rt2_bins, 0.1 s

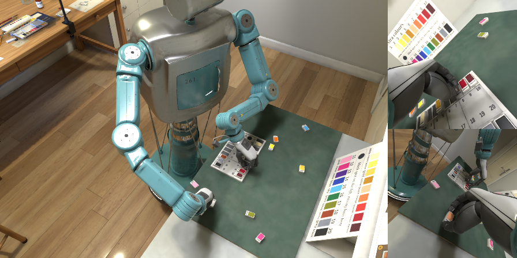R 526 -230 47, 0 0 -100, -37 93 0, 28, tips 15 26 124, 21 69 125, 4 69 125. L 455 25 38, 1 0 -100, -89 -45 -1, 0, tips 17 -43 121, 21 -55 123, 4 -57 123. Base. Camera 964 -546 1102, -56 35 -75, 53 85 1

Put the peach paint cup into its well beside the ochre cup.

0 128 128 130 128 128 128 220 128 129 128 128 127 128 128 127 128 128 128 130 128 128 128 190 128 132 128 128 123 128 128 124 128 128 128 128
